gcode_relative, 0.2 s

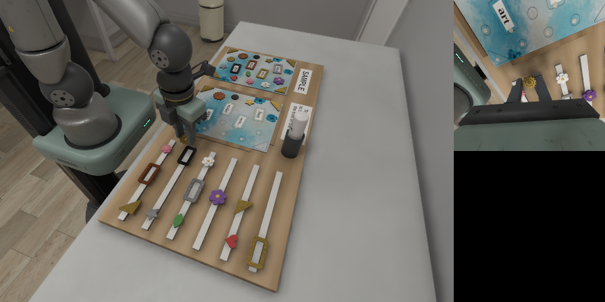R 365 -5 60, 0 -1 -100, 95 -30 1, 28. Camera 592 -349 503, -21 59 -78, 94 34 1

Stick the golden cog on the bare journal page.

G91 G1 X-7.9 Y43.4 Z0.0 A0.1 B0.3 C1.6 S22.5
